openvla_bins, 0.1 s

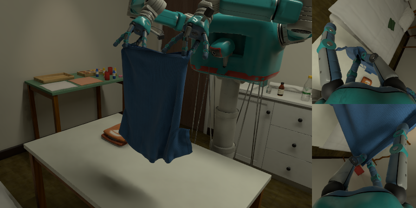R -105 -218 945, -48 85 -23, -46 -47 -75, 0, tips 0 0 124, 83 0 119, 0 12 127, -75 0 122. L 85 -156 766, -46 86 -23, -48 -46 -75, 0, tips 0 -5 121, 76 0 122, 0 -12 127, -76 0 122. Base. Camera 655, 3 -94 -33

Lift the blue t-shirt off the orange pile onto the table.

123 132 124 127 128 130 0 128 128 128 128 128 128 128 128 128 128 128 128 124 132 125 125 127 131 0 128 128 128 128 128 128 128 128 128 128 128 128 128 128 128
